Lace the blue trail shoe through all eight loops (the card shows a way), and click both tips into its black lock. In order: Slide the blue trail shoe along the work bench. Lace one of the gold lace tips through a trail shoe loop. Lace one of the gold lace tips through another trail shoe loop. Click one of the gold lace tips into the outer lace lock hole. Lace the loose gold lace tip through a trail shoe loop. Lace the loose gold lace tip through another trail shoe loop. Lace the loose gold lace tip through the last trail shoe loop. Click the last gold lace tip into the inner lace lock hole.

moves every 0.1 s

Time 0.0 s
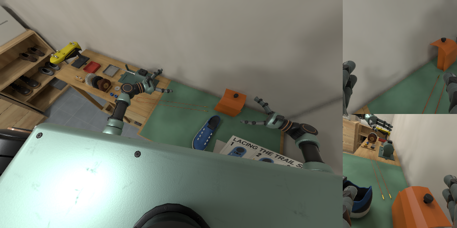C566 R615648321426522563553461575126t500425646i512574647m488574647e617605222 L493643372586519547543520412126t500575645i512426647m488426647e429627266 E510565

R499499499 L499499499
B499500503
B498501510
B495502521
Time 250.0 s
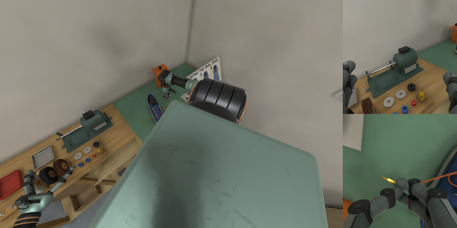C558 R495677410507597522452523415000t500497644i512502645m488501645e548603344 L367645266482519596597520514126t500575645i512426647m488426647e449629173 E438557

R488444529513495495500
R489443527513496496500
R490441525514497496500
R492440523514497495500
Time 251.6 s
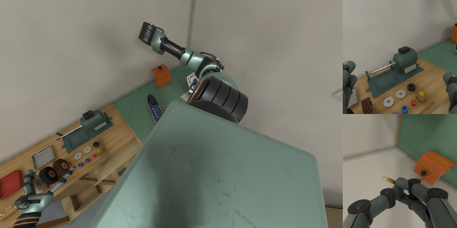C558 R489598437522563575465577446000t500497644i512502646m488501645e545583358 L367645266482519596597520514126t500575645i512426647m488426647e449629173 E438557

hold
hold
hold
hold
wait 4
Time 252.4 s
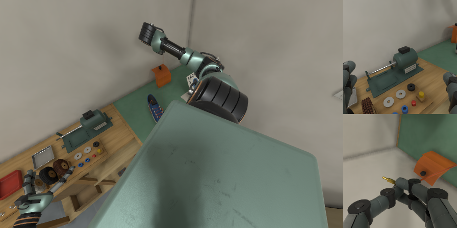C558 R489599437522563575465577446000t500497644i512502646m488501645e545583357 L367645266482519596597520514126t500575645i512426647m488426647e449629173 E438557

R510523489499510505500
R520547480497520509500
R525560474498525511500
R525557473500526511500
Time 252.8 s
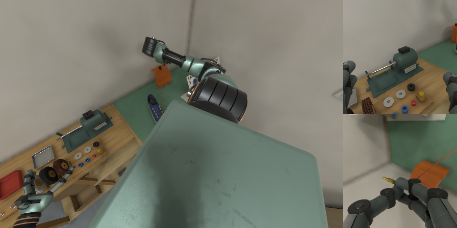C558 R497617429533568566443570457000t500497644i512502646m488501645e547587355 L367645266482519596597520514126t500575645i512426647m488426647e449629173 E438557

R524556471501527511500
R523551472502527511500
R521548471504527512500
R521548470506528513500
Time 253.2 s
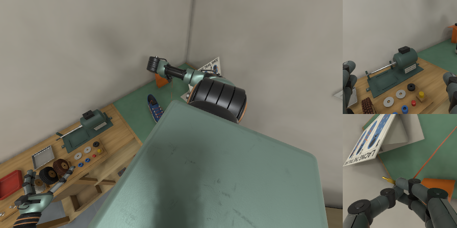C558 R506639418545571554421560486000t500497644i512502646m488501645e550595349 L367646266482519596597520514126t500575645i512426647m488426647e449629173 E438557

R518543471508527513500
R515541471509528514500
R511538471510529514500
R508537471511530515500
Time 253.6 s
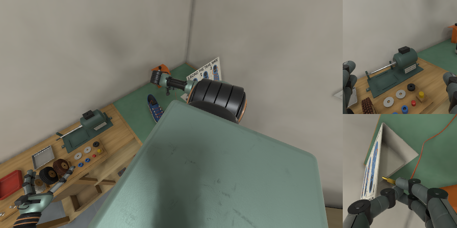C558 R511657406550574544414543527000t500497644i512502646m488501645e551603342 L367645266482519596597520514126t500575645i512426647m488426647e449629174 E438557

R505535472512530515500
R504537473512531516500
R505546472513532515500
R506553471513533514500
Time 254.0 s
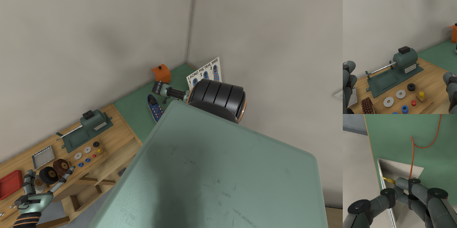C558 R513674395552578535429517568000t500497644i512502646m488501645e549612334 L367645266482519596597520514126t500575645i512426647m488426647e449629174 E438557

R507558468514534514500
R506554467515533513500
R501542468516532512500
R493523474518530512500
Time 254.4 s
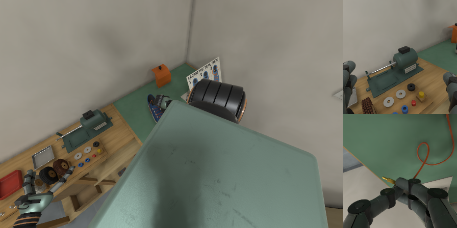C558 R514694382553580528466490594000t500497644i512502646m488501645e545621323 L367645266481519596597520514126t500575645i512426647m488426647e449629174 E438557

R477499484522529515500
R463481492525528518500
R455470495525527521500
R455469494522526522500
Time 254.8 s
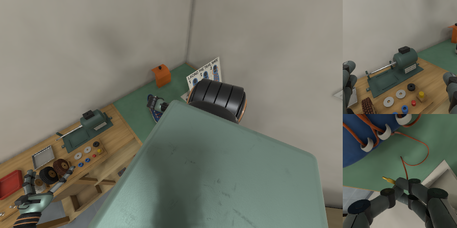C558 R499687379544582536511455589000t500497644i512502646m488501645e541624318 L367646266482519596597520515126t500575645i512426647m488426647e449629174 E438557

R458477492517522521500
R461487491512518520500
R462494492508514520500
R464496493506510519500
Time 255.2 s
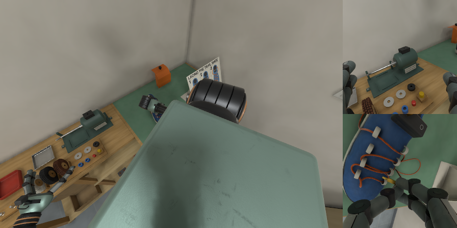C558 R482682376529587541545450574000t500497644i512502646m488501645e535626315 L367645266482519596597520515126t500575645i512426647m488426647e449629174 E438557

R477498495504506513500
R491499497
hold
hold
hold
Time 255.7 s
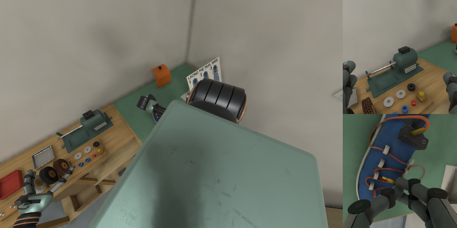C558 R477682376524588542552452571000t500497644i512502646m488501645e533627313 L367645266482519596597520514126t500575645i512426647m488426647e449629174 E438557

hold
R502499500
R502500500
hold
hold
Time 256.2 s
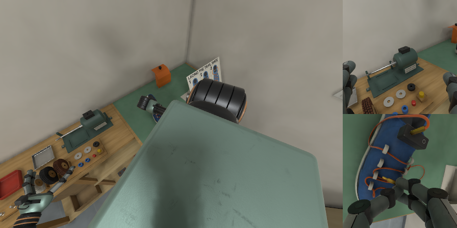C558 R478683376524588542551452571000t500497644i512502646m488501645e534627313 L367646266482519596597520514126t500575645i512426647m488426647e449629174 E438557

hold
R501506508
R500512516501499500500
R499513515
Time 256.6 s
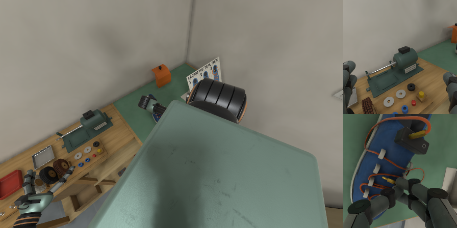C558 R478686380524587542551451571000t500497644i512502646m488501645e533627315 L367645266482519596597520515126t500575645i512426647m488426647e449629174 E438557

R498510507
R497508499
R495506496
R493504495
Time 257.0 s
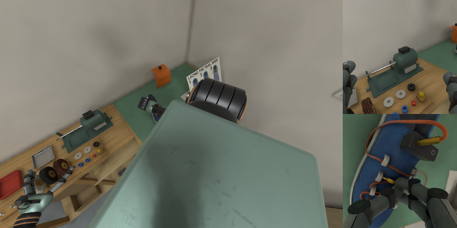C558 R476689380524587543551451571000t500497644i512502646m488501645e530627314 L367645266482519596597520515126t500575645i512426647m488426647e449629174 E438557

R493503496
R492502496
R491501496
R493500497
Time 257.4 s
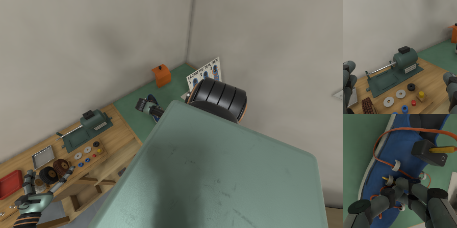C558 R472690379524587543551451571000t500497644i512502646m488501645e526628312 L367646266482519596597520515126t500575645i512426647m488426647e449629174 E438557

hold
hold
hold
R503499500t500514492i500489494m500489494
R504498501t500504497i500498498m500499498
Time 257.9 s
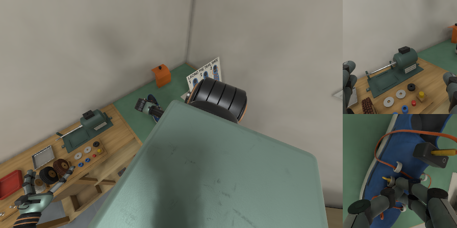C558 R472690379524587543551451571000t500497644i512502646m488501645e525628312 L367645266482519596597520514126t500575645i512426647m488426647e449629174 E438557

R503496500t500492501i500508500m500509501
R501493497t500488502i500512501m500512501
R498480491i500513501
R496469486i500507501
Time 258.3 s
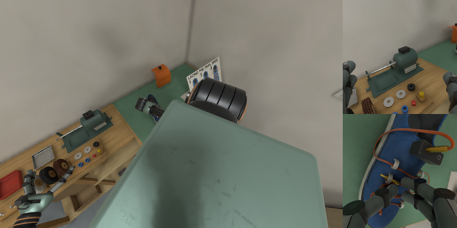C558 R472687377524587543551451571007t500487645i512512646m488511646e527628312 L367645266482519596597520514126t500575645i512426647m488426647e449629174 E438557

R497474489
hold
R501498499
hold
